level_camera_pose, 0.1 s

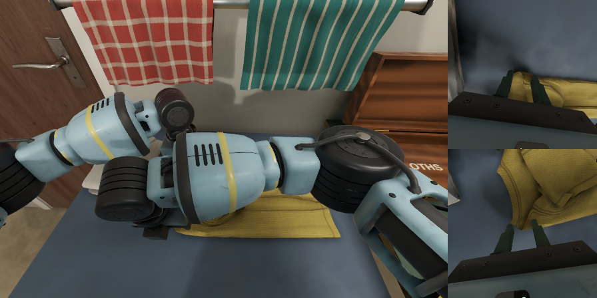R -107 430 180, 12 98 17, 99 -12 -5, 37. L -81 429 321, 10 99 -6, 99 -11 -5, 37. Base. Head 3 46. Camera 1240, 0 72 70, 100 0 0
R473608295512598517599488495037 L480607330510599494599489495037 B500500500 E500500

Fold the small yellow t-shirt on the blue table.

R473609295511598517599490495037 L480609330510599494599490495037
